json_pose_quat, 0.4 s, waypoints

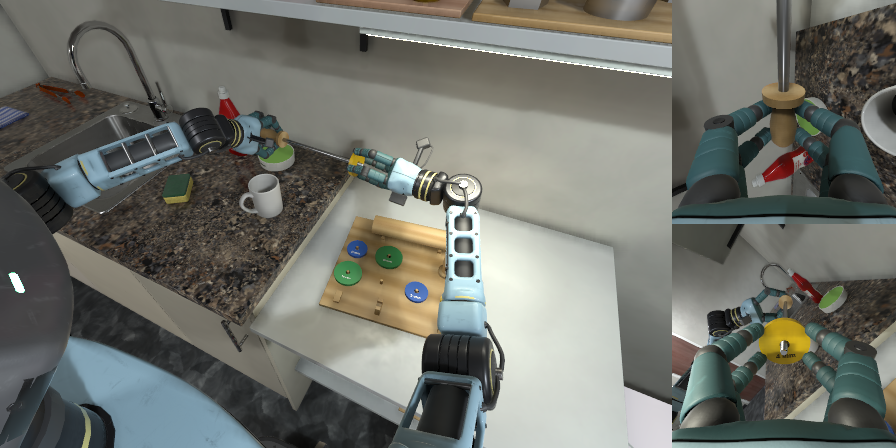R 649 -31 262, 23 97 -6, 62 -19 -76, 42, tips 19 -28 131, 19 30 131, -19 30 131, -19 -28 131. L 708 224 246, 84 -12 -53, -53 7 -85, 17, tips 19 16 130, 19 -17 131, -19 -20 131, -19 18 131. Base. Camera 92 -195 705, 63 26 -74, 35 -94 -3
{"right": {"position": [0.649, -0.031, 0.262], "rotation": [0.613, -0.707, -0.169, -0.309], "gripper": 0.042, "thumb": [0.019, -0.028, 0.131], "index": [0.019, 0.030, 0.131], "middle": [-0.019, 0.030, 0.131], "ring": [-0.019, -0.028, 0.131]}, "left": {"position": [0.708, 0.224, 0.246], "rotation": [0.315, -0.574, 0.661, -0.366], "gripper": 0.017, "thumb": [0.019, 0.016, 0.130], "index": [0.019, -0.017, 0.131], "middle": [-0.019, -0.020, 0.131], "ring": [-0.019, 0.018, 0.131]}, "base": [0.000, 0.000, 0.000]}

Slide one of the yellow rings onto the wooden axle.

{"right": {"position": [0.652, -0.021, 0.262], "rotation": [0.612, -0.709, -0.166, -0.308], "gripper": 0.027, "thumb": [0.019, -0.023, 0.130], "index": [0.019, 0.020, 0.129], "middle": [-0.019, 0.020, 0.129], "ring": [-0.019, -0.019, 0.129]}, "left": {"position": [0.708, 0.224, 0.245], "rotation": [0.313, -0.577, 0.661, -0.364], "gripper": 0.002, "thumb": [0.019, -0.014, 0.114], "index": [0.019, 0.027, 0.097], "middle": [-0.019, 0.027, 0.096], "ring": [-0.019, -0.026, 0.099]}, "base": [-0.001, 0.000, 0.000]}
